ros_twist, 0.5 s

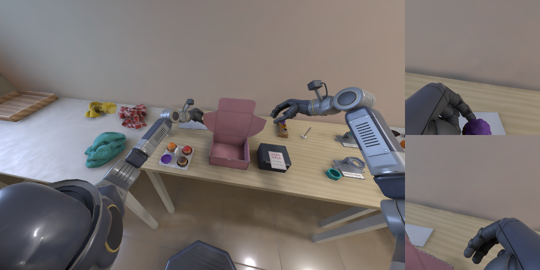R 664 -133 215, -8 57 -82, 99 13 0, 26, tips 15 26 124, 23 67 125, 6 67 125, -10 40 66, -21 39 59. L 705 195 92, 27 -73 -63, -94 -34 0, 22, tips 15 -21 124, 15 -71 125, 7 -44 65, -10 -41 59, -21 -40 53. Base. Camera 112 26 578, 68 22 -70, 31 -95 0

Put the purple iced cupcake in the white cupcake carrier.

right_twist: {linear: {x: 0.000, y: 0.000, z: 0.000}, angular: {x: 0.00, y: 0.00, z: 0.00}}
right_gripper: {position: 0.026}
right_thumb: {thumb_x: 0.000, thumb_y: 0.000, thumb_z: 0.000}
right_index: {index_x: 0.000, index_y: 0.000, index_z: 0.000}
right_middle: {middle_x: 0.000, middle_y: 0.000, middle_z: 0.000}
right_ring: {ring_x: 0.000, ring_y: 0.000, ring_z: 0.000}
right_little: {little_x: 0.000, little_y: 0.000, little_z: 0.000}
left_twist: {linear: {x: -0.203, y: 0.123, z: 0.021}, angular: {x: 0.00, y: 0.00, z: 0.07}}
left_gripper: {position: 0.006}
left_thumb: {thumb_x: 0.000, thumb_y: 0.000, thumb_z: 0.000}
left_index: {index_x: 0.000, index_y: 0.000, index_z: 0.000}
left_middle: {middle_x: 0.000, middle_y: 0.000, middle_z: 0.000}
left_ring: {ring_x: 0.000, ring_y: 0.000, ring_z: 0.000}
left_little: {little_x: 0.000, little_y: 0.000, little_z: 0.000}
cmd_vel: {linear: {x: 0.000, y: 0.000}, angular: {z: 0.000}}
